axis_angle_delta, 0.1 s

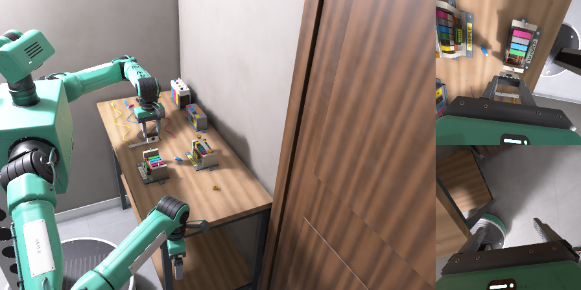R 440 -405 32, 0 0 -100, 0 -100 0, 110. L 441 150 145, 1 0 -100, -98 -20 -1, 45. Base. Camera 353 -1123 961, 23 79 -57, 97 -26 3

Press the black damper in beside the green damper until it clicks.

right position: 0.0 0.0 0.0; rotation: -0.07 -1.00 -0.05 0.1
left position: -0.6 -3.8 -1.8; rotation: -0.19 0.25 -0.95 1.6; gripper: 3.5
base: 0.0 0.0 0.0
